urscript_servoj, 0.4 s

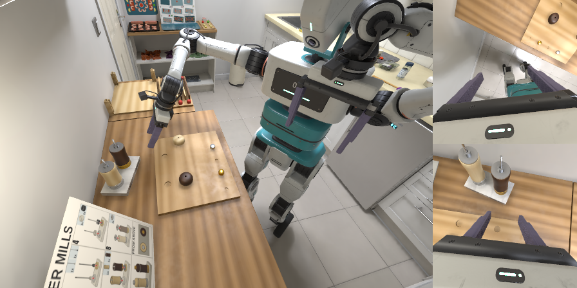R joints 111 65 -118 107 -111 71 78, 530 -402 123, 38 -23 -89, -52 -85 -1, 78. L joints 145 34 -106 102 137 -98 65, 345 140 382, 0 0 -100, 0 -100 0, 128. Torso joints 392. Base. Camera 804 203 719, -53 -46 -71, -68 73 4
servoj([1.9340, 1.1348, -2.0576, 1.8675, -1.9288, 1.2456, 1.3547]) # right
rq_move(99) # right
servoj([2.5310, 0.6007, -1.8419, 1.7783, 2.3897, -1.7178, 1.1292]) # left
rq_move(0) # left
set_torso([0.392])
set_base([0.000, 0.000, 0.0000])

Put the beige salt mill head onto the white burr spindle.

servoj([1.8994, 1.3446, -2.0776, 2.1957, -2.0827, 1.3139, 1.4926]) # right
set_base([0.000, 0.000, 0.0002])
